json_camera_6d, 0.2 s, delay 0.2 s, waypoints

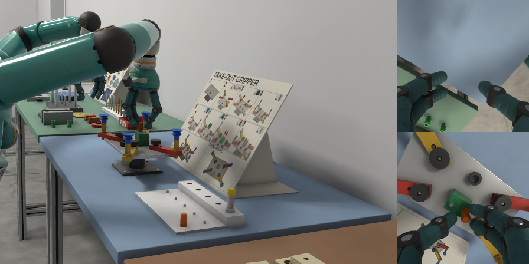R -151 -27 1358, -7 97 23, -88 -17 44, 16, tips 0 -16 146, 12 16 147, -12 16 147. L -363 -124 1677, -5 98 19, -56 13 -82, 41, tips 0 30 145, 12 -29 146, -12 -29 146. Base. Camera 1217, 5 -98 -19
{"right": {"position": [-0.151, -0.027, 1.358], "rotation": [-0.462, 0.173, -0.870, -0.884, -0.171, 0.436], "gripper": 0.016, "thumb": [0.000, -0.016, 0.146], "index": [0.012, 0.016, 0.147], "middle": [-0.012, 0.016, 0.147]}, "left": {"position": [-0.363, -0.124, 1.677], "rotation": [0.824, 0.149, -0.547, -0.565, 0.128, -0.815], "gripper": 0.041, "thumb": [0.000, 0.030, 0.145], "index": [0.012, -0.029, 0.146], "middle": [-0.012, -0.029, 0.146]}, "base": [0.000, 0.000, 0.000]}

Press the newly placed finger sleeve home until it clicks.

{"right": {"position": [-0.151, -0.033, 1.356], "rotation": [-0.462, 0.171, -0.870, -0.885, -0.158, 0.438], "gripper": 0.034, "thumb": [0.000, -0.026, 0.146], "index": [0.012, 0.025, 0.147], "middle": [-0.012, 0.025, 0.147]}, "left": {"position": [-0.362, -0.124, 1.677], "rotation": [0.824, 0.149, -0.547, -0.565, 0.128, -0.815], "gripper": 0.041, "thumb": [0.000, 0.029, 0.146], "index": [0.012, -0.029, 0.146], "middle": [-0.012, -0.028, 0.147]}, "base": [0.000, 0.000, 0.000]}
